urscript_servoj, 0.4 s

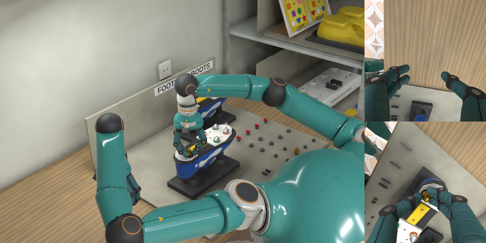R joints 142 13 -66 61 -77 105 -154, 446 171 171, 0 0 -100, 56 83 0, 9, tips 0 -14 144, 12 11 146, -12 13 147. L joints 141 122 -83 114 -68 112 49, 350 458 177, 0 -1 -100, 91 41 0, 62, tips 0 40 145, 12 -39 146, -12 -39 147. Torso joints 333. Base. Camera -741 850 1076, 76 -42 -50, -51 -86 -5
servoj([2.4765, 0.2304, -1.1575, 1.0661, -1.3479, 1.8256, -2.6814]) # right
rq_move(236) # right
set_thumb([0.000, -0.014, 0.144]) # right
set_index([0.012, 0.011, 0.146]) # right
set_middle([-0.012, 0.013, 0.147]) # right
servoj([2.4684, 2.1374, -1.4456, 1.9834, -1.1819, 1.9571, 0.8559]) # left
rq_move(129) # left
set_thumb([0.000, 0.040, 0.145]) # left
set_index([0.012, -0.039, 0.146]) # left
set_middle([-0.012, -0.039, 0.147]) # left
set_torso([0.333])
set_base([0.000, 0.000, 0.0000])

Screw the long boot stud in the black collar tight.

servoj([2.5154, 0.2376, -1.2248, 1.0546, -1.2788, 1.7890, -1.8635]) # right
rq_move(255) # right
set_thumb([0.000, -0.009, 0.142]) # right
set_index([0.012, 0.007, 0.144]) # right
set_middle([-0.012, 0.004, 0.144]) # right
servoj([2.4686, 2.1381, -1.4453, 1.9848, -1.1815, 1.9573, 0.8567]) # left
rq_move(128) # left
set_thumb([0.000, 0.041, 0.145]) # left
set_base([0.000, 0.000, 0.0002])
